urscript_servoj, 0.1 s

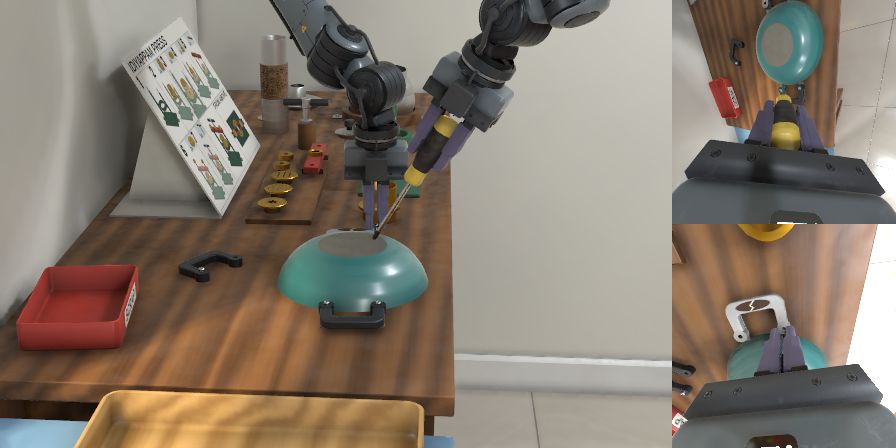R joints 14 22 -104 85 -18 -59 59, 55 -56 49, 0 0 -100, -86 51 0, 8. L joints -3 70 -87 126 18 -29 112, 124 188 232, 28 -41 -86, -50 70 -50, 30. Torso joints 739. Base. Camera 904 1323 643, -46 -82 -35, -87 49 -1
servoj([0.2479, 0.3835, -1.8079, 1.4769, -0.3079, -1.0279, 1.0221]) # right
rq_move(233) # right
servoj([-0.0457, 1.2230, -1.5191, 2.2064, 0.3197, -0.5098, 1.9483]) # left
rq_move(174) # left
set_torso([0.739])
set_base([0.000, 0.000, 0.0000])

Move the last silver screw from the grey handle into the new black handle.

servoj([0.2542, 0.4038, -1.7666, 1.5023, -0.3501, -1.0340, 1.0211]) # right
rq_move(255) # right
rq_move(254) # left
